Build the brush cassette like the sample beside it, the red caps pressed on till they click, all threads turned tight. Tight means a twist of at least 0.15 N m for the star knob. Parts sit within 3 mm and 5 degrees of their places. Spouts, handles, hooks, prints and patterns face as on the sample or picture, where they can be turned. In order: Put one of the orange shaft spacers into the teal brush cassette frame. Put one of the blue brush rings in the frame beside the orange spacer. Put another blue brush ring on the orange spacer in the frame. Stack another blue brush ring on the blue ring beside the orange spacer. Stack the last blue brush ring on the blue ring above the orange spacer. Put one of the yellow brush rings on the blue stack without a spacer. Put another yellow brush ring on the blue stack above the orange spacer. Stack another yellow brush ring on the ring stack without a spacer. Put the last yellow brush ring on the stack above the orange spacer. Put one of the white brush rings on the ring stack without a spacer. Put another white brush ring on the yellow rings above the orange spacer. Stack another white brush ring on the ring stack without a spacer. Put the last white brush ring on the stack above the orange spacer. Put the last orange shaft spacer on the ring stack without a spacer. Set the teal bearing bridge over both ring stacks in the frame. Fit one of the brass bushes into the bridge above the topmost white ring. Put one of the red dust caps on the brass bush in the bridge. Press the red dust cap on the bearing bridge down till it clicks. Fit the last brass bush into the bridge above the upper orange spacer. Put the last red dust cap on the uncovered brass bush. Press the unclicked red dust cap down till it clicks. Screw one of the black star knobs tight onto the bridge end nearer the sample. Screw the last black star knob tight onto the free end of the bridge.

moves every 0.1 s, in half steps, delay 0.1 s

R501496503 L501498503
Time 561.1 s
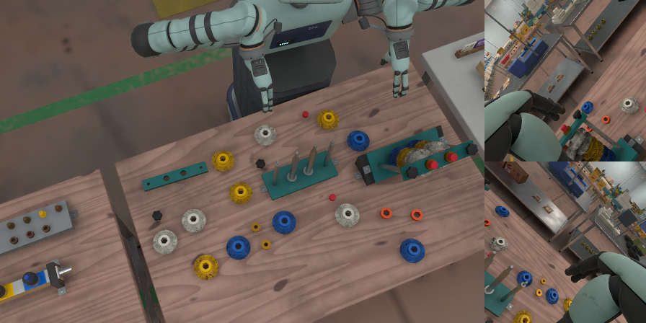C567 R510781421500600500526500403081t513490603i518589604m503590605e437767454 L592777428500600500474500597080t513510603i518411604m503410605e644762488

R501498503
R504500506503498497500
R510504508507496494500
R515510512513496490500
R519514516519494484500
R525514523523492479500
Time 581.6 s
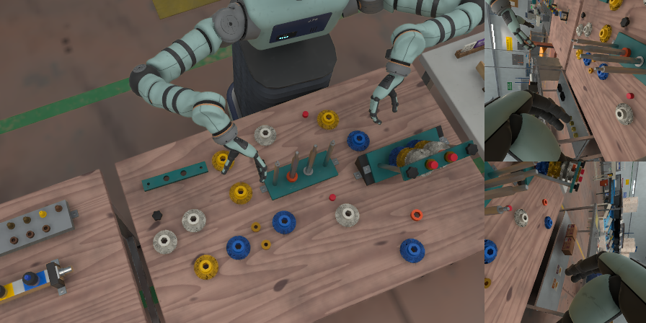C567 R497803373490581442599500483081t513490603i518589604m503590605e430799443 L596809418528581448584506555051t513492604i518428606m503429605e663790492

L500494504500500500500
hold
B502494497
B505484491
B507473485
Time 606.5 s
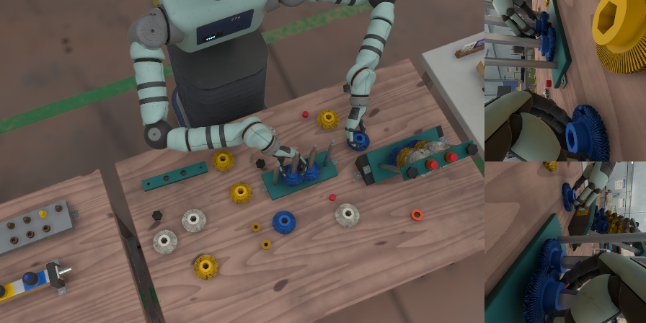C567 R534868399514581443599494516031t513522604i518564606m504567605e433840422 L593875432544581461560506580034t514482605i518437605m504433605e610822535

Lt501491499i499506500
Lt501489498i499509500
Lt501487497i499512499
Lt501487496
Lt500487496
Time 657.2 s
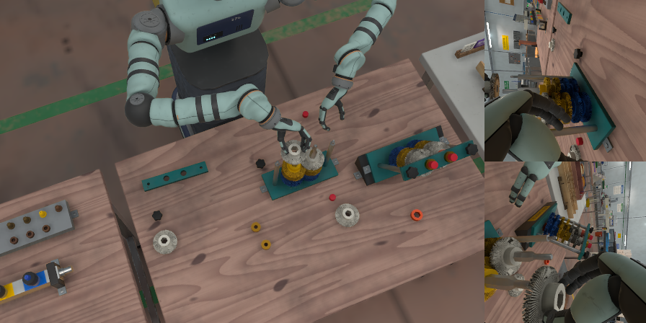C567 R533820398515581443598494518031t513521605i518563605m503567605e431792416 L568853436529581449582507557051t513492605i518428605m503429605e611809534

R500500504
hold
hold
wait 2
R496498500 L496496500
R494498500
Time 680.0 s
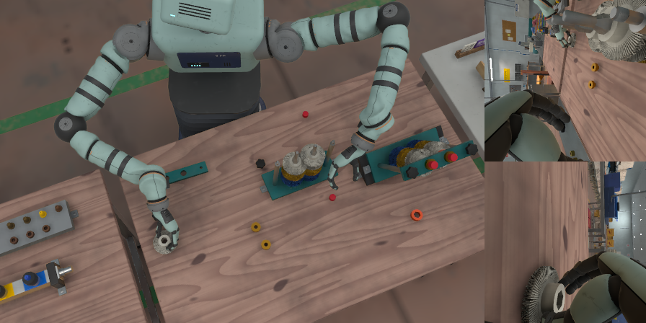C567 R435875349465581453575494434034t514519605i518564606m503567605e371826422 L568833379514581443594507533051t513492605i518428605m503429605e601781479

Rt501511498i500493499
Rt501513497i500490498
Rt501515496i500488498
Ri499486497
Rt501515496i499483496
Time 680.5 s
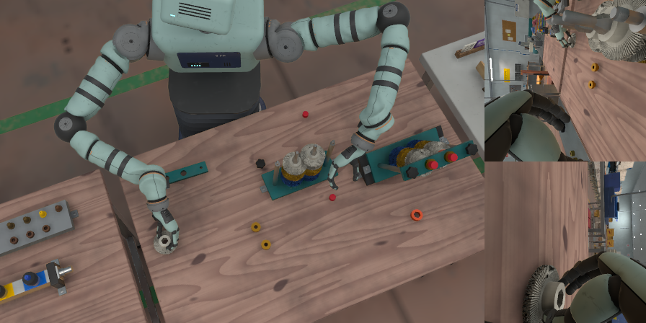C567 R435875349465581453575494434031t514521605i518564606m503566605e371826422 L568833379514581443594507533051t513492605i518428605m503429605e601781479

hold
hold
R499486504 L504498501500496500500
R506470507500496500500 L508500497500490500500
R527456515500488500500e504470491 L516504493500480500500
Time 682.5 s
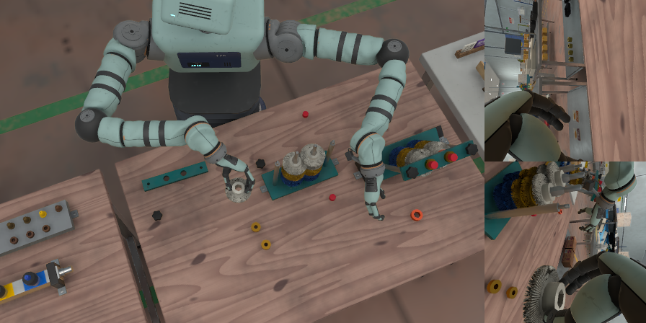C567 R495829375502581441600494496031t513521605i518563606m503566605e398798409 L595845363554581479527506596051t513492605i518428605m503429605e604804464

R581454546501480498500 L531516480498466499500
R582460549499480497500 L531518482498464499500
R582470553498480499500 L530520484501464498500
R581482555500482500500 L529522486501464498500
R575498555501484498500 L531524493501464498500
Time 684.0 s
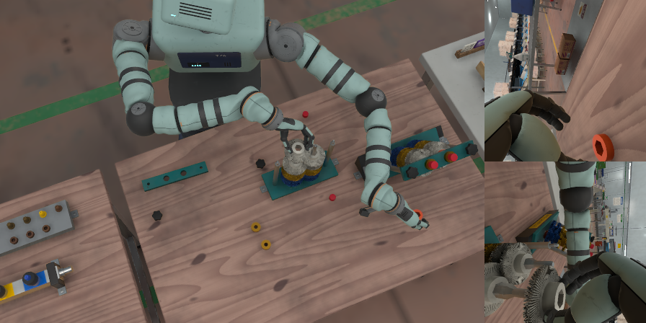C567 R535821399520581445596494526031t513521605i518563606m503566605e431792410 L624866363546581537431506572051t513492605i518428605m503429605e591827439

L527516519500470500500
L518512514500478500500
L509508510501488498500
L502500507
hold
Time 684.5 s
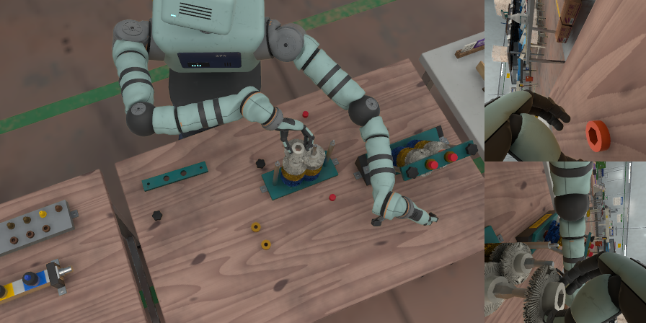C567 R535821399520581445596494526031t513521605i518563606m503566605e431792410 L631871367536581547416505554051t513492605i518428605m503429605e586829434

hold
hold
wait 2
R497496503 L497494503500498500500
hold
hold
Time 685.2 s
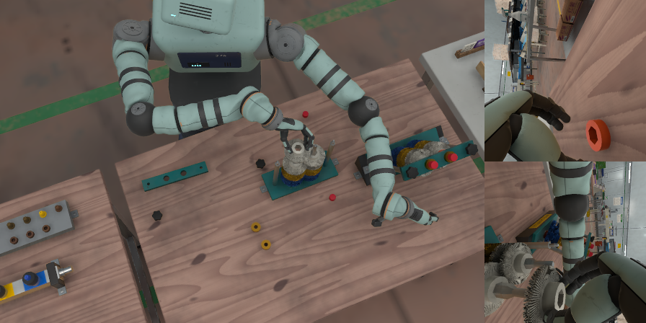C567 R535821399520581445596494526031t513521605i518563606m503566605e431792410 L631871367535581547416506554051t513492605i518428605m503429605e586829434

hold
R497502503500504500500 L497510503
R497512503500508500500 L497522503
R499534504500506500500 L496526505498502499500
R499552504500504500500 L496526505
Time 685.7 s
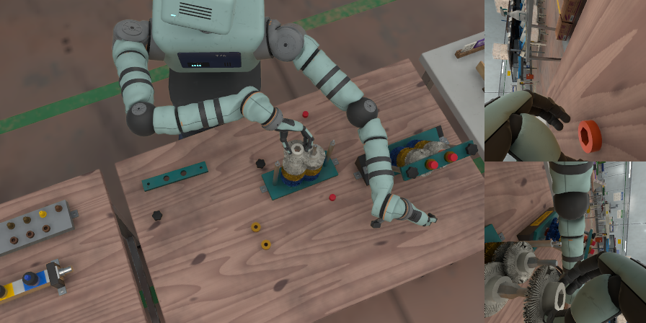C567 R534823399518581444597494523031t513521605i518563606m503566605e431792410 L631875367536581547416506554051t513492605i518428605m503429605e585830433

R499556504 L497514503
R497550501
R497538503
R497524503
R497510503
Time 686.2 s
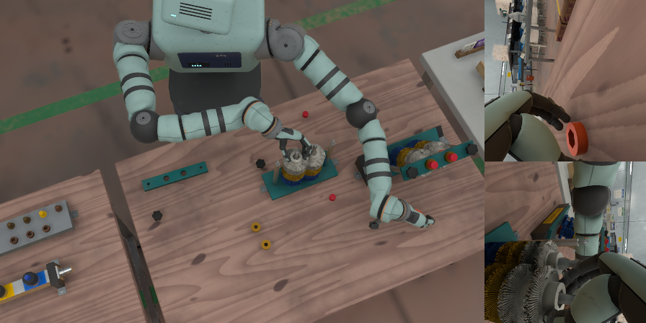C567 R535837399517581444597494522031t513522605i518563606m503566605e432801409 L631878367536581546416506554051t513492605i518428605m503429605e585832434

hold
hold
R497498501 Lt501494500i500506500m500505500
Lt502485500i500511500
Li500509500
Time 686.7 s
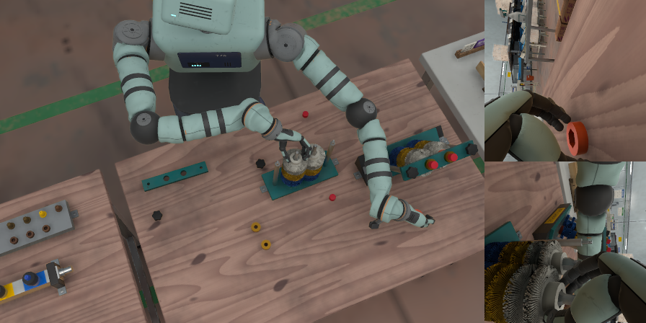C567 R535838399517581444597494522031t513522605i518563606m503566605e432802409 L631878367536581546416506554045t513489605i518432605m503431605e585832434

hold
Lt501493500i500503500
Lt501491499i500506500
Lt501488498i500509499
Lt501487496i500512498
Lt501487496
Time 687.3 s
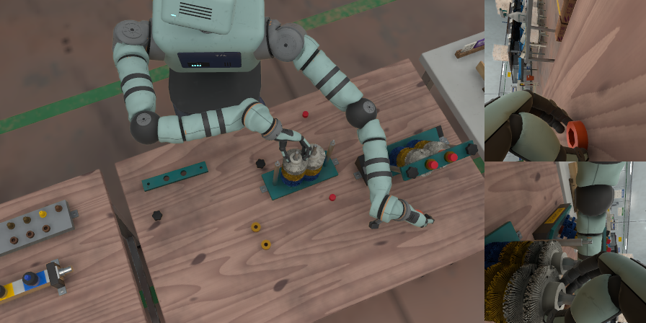C567 R534838399517581444597494522031t513522605i518564606m503566605e432802409 L631878367536581546416506554031t514479605i518436606m503433605e585832434

hold
hold
R497494503t500501500i500499500 L497484503
R497492503t500499500i500499500 L492470503500502500500
R497486503i500501500m500501500 L473450504500512500500e523482518
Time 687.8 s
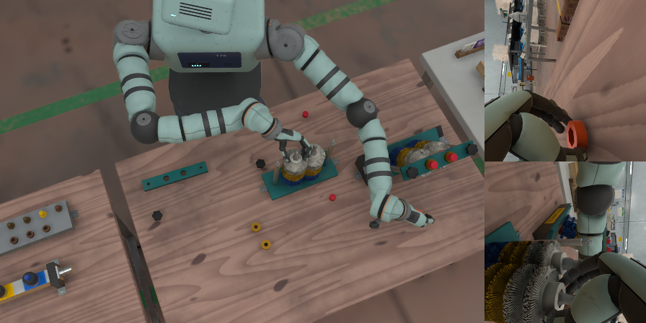C567 R534838399517581444597494522032t513521605i518565606m503566605e432802409 L631876367536581546416506554031t514478605i519436606m503433605e585832434

R496482505t500499500i500501500m500502500 L452434507500524500500
R493478519t500498500i500501500m500503500 L440424507500530500500
R489476534t500497500i500502500m500504500 L433418506500532500500
R481472555t500489500i500507500m500508500 L431418507502532501500
R476462566t500489500i500505500m500506500 L429418507502532501500
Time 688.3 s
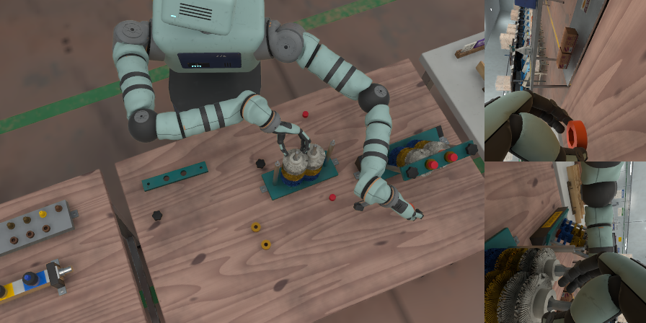C567 R533833404517581444597494522039t513518605i518567606m503570606e431799409 L617858368547581536432507573031t514478605i519436606m503433605e594826442

R486440542m500502500 L429418507500532500500
R496422509500500500500m500498500 L430418509499532502500
R501432496m500496500 L433418513501532503500
R501454496 L434418515502532501500
R499476497 L435416518500532500500
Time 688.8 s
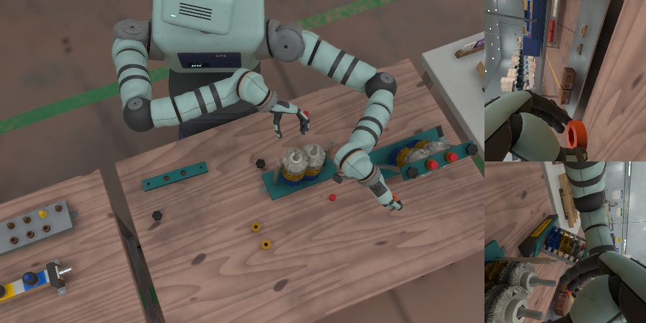C567 R531818411517581444597494522051t513508605i518571606m503572606e430788411 L599837369555581520458506591031t514478605i519436606m503433605e597818447

L438414521500532500500
R497496503 L439414525500530500500
L439412525500530500500
L441412524501532503500
L441414524501532503500
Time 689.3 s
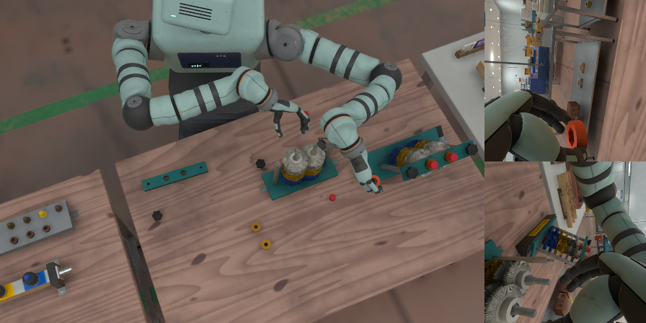C567 R531816410517581444597494522051t513508605i518571606m503571606e430786411 L582814374559581503487506599031t514478605i519436606m503433605e599808448

L444418523500528500500
L451428522500524500500
L464446516500518500500
L477466510500512500500
L487482506
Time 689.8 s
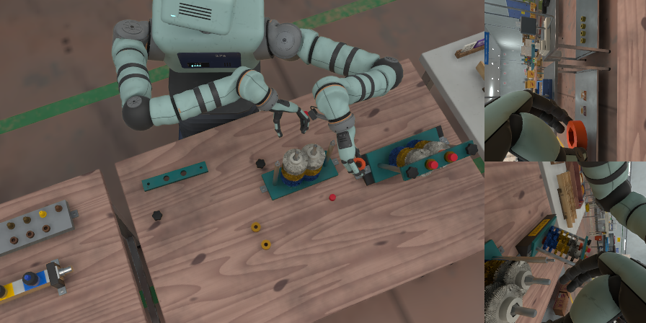C567 R531816410517581444597494522051t513508605i518571606m503571606e430786411 L570797378558581490509506599031t514478605i519436606m503433605e597799446

hold
hold
hold
B497504509
B492510524
B487517540
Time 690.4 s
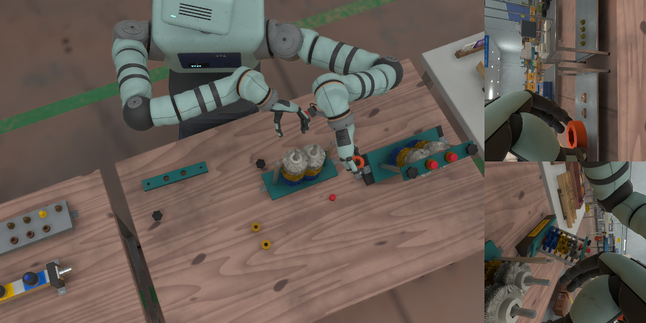C567 R532816411518581444597494523051t513508605i518571606m503571606e432786411 L571796380558581490510506599031t514478605i519436606m503433605e598798447

B483522553
L510498508499502502500 B480526561
B479528565
B479527565
B481524559
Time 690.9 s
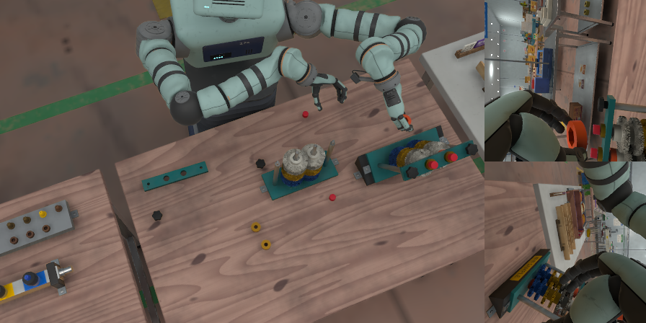C567 R563816436529581449591494542051t513508605i518571606m503571606e464786415 L608796413558581501490506599031t514478605i519436606m503433605e619798485

B485520548
B489514534
B494507518
hold
hold
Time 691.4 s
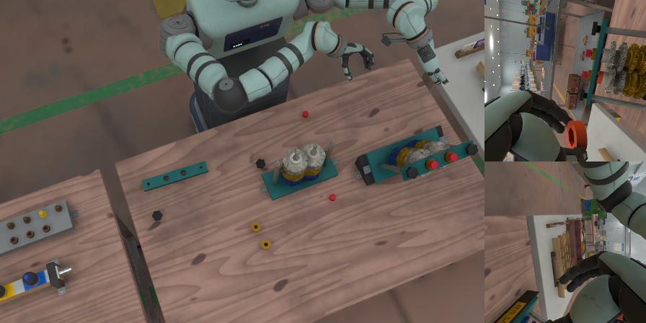C567 R583816459536581454583495556051t513508605i518571606m503571606e488786422 L631796444557581510475506597031t514478605i519436606m503433605e630798515

hold
hold
hold
hold
hold
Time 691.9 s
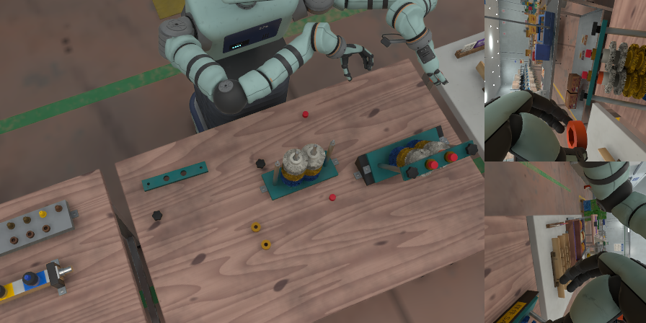C567 R583816458536581454583494556051t513508605i518571606m503571606e488786423 L630796443558581510475506597031t514478605i519436606m503433605e631798516

hold
hold
R496498500 L495496502
R484500496500496500500 L487500499500504500500
R468502488500492500500 L475504492500510500500
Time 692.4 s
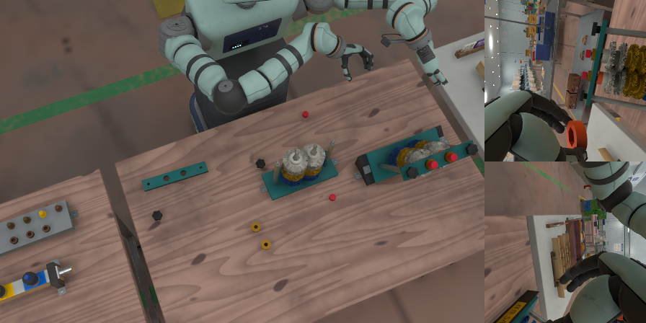C567 R582816458537581454583494556051t513508605i518571606m503571606e488786422 L630796443558581510475506597031t514478605i519436606m503433605e630798515

R443508476500486500500 L453510482500520500500
R420514462500482500500 L435514475500526500500
R406520455500480500500 L424518470500532500500e494528459
R400522455500480500500 L418520468500536500500e493538452
R399522456500484500500 L418520468500536500500e490538449
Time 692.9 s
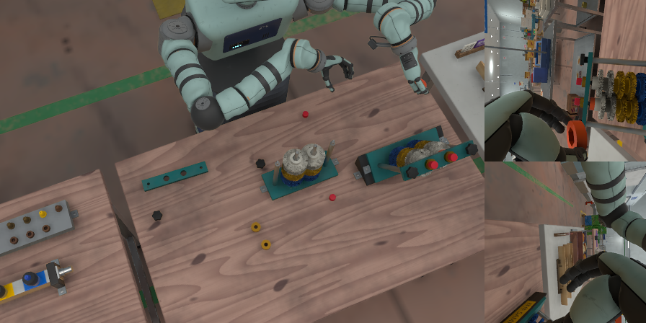C567 R566820450543581459574494566051t513508605i518571606m503571606e470793412 L617800437559581499494506600031t514478605i519436606m503433605e630802509

R401520457499488502500 L419520466500534500500e487538446
R402520455501490503500 L421520467500534500500e481538443
R400520453501492503500 L418520468500536500500e479540444
R400518455 L418520468500536500500e473544442
R400516455 L419520466499536502500e467546442
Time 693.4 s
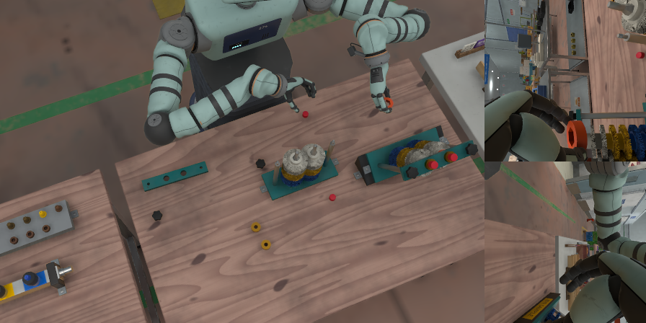C567 R539826438547581465566494575051t513508605i518571606m503571606e438802408 L595807426555581479528506596031t514478605i519436606m503433605e626811495

R400514453500502500500 L421520467500536500500e463546445
R401512451500506500500 L420520469500536500500e461546446
R401510451499510502500 L420520469499536502500e456548448
R404508450499512502500 L422520468499536502500e452546451
R406506449501514503500 L423520466498534499500e449544454
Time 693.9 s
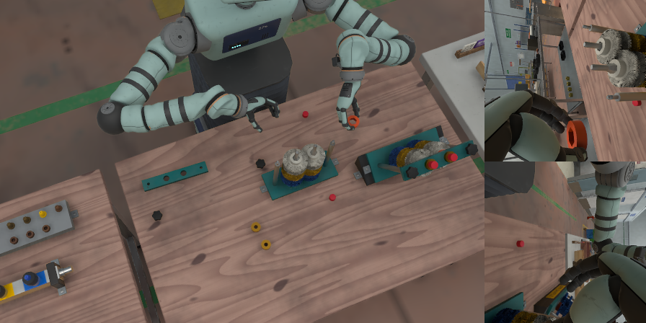C567 R512830424546580463569494572051t513508605i518571606m503571606e405804420 L572813416544581462559506581031t514478605i519436606m503433605e616823480

R406506449501518503500 L424522468498534499500e448544458
R410506450500520500500 L430522471500534500500e450542468
R419506455500520500500 L441526475500530500500e455542478
R441504470499516502500 L463524485497522501500
R463502484499512502500 L483520495497514501500
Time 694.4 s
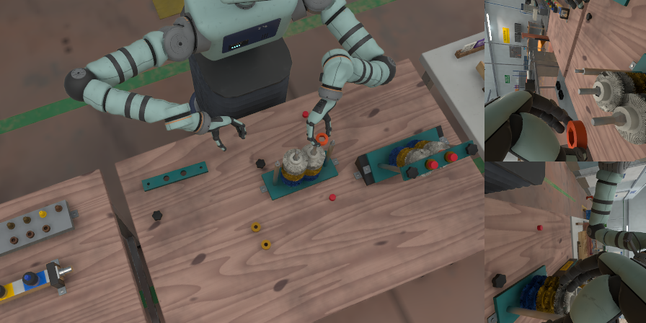C567 R487833410540581457580493560051t513508605i518571606m503571606e385794441 L552820406531581450581505558031t514478605i519436606m503433605e603833470

R484498492 L496510500
hold
hold
hold
hold
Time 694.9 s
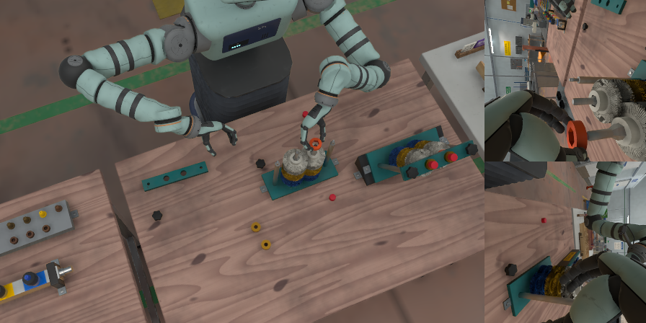C567 R482833407537581454583494556051t513508605i518571606m503571606e384790446 L549823405527581447585506553031t514478605i519436606m503433605e601837470

hold
L503498503
R504498506 L507498505
hold
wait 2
L500506504502498501500
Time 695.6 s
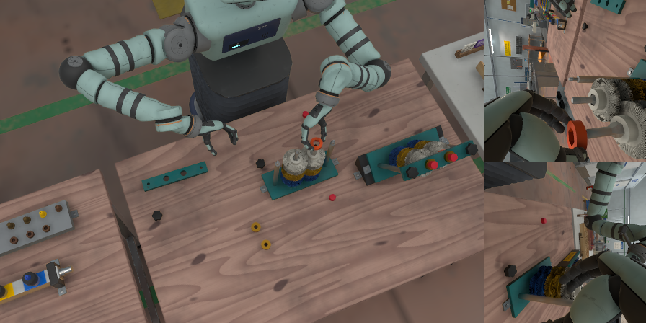C567 R483833407537581454583494556051t513508605i518571606m503571606e384790445 L550823405527581447585506553031t514478605i519436606m503433605e601837471

L500516504502496501500
L503530503
L503542503
L500546504
L499538504
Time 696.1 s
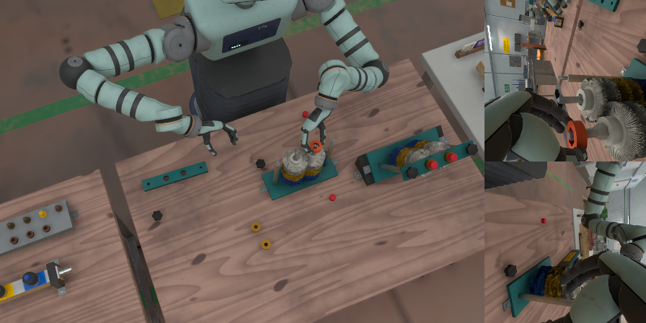C567 R482833407537581454583494556051t513508605i518571606m503571606e384790445 L550830406528581449584506554031t514478605i519436606m503433605e601842473

L499526502e489530511
L501516503
hold
hold
L501498503
